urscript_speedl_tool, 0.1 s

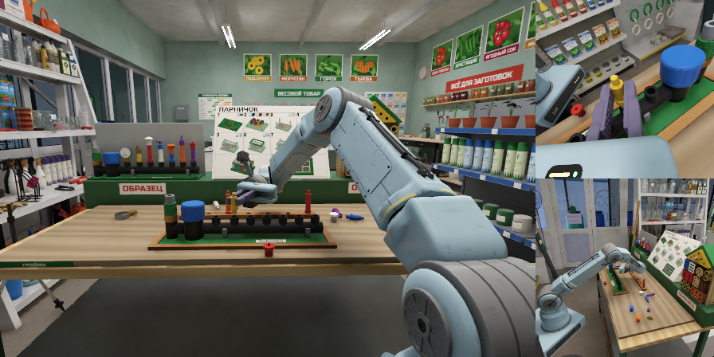R -83 175 662, -47 10 -87, -88 0 48, 13. Base. Camera 288, 0 18 98, 100 0 0

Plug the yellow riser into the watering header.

speedl(in_tool([-0.016, 0.005, 0.002, 0.04, 0.09, -0.04]), a=5)
rq_move(233)
set_base([0.000, 0.000, 0.00])
